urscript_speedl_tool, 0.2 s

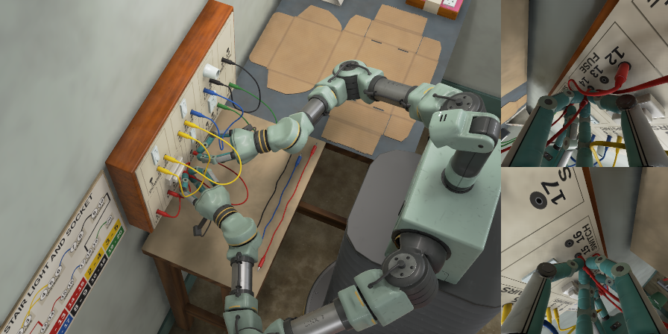R -128 1458 862, -95 30 -6, 20 48 -85, 5, tips 0 -10 145, 10 5 146, -9 5 146. L -156 1459 799, -58 18 80, -81 -29 -52, 5, tips 0 13 145, 9 -5 144, -8 -4 144. Base. Camera 1660, 0 87 49, 100 0 0

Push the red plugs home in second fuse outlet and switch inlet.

speedl(in_tool([0.001, -0.008, 0.008, 0.00, 0.00, 0.00]), a=5) # right
rq_move(210) # right
set_thumb([0.000, 0.000, 0.000]) # right
set_index([0.000, 0.000, 0.000]) # right
set_middle([0.000, 0.000, 0.000]) # right
speedl(in_tool([0.002, 0.005, 0.010, 0.00, 0.00, 0.00]), a=5) # left
rq_move(223) # left
set_thumb([0.000, 0.000, 0.000]) # left
set_index([0.000, 0.000, 0.000]) # left
set_middle([0.000, 0.000, 0.000]) # left
set_base([0.000, 0.000, 0.00])
